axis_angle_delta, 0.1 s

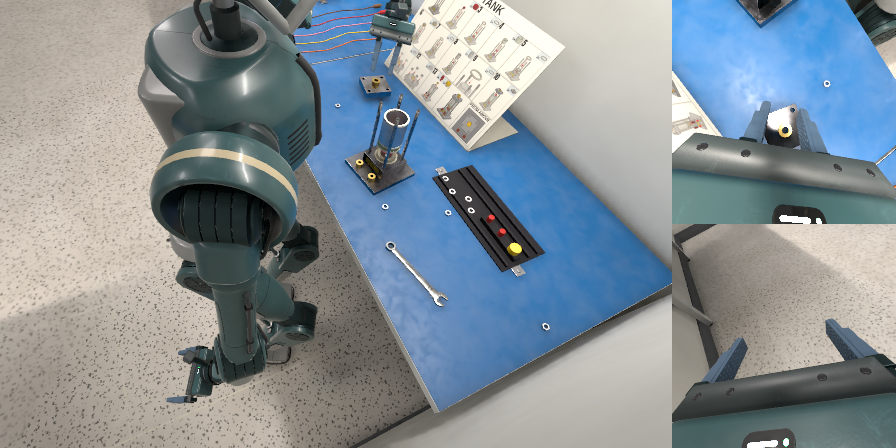R -183 -311 478, -82 -1 -57, -1 100 0, 110. L 322 400 993, -16 -53 -83, -95 32 -2, 38. Base. Camera 165 -491 1568, 6 55 -84, 100 2 9

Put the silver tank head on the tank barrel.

left position: -0.3 2.5 -1.8; rotation: 0.88 -0.28 -0.38 3.9
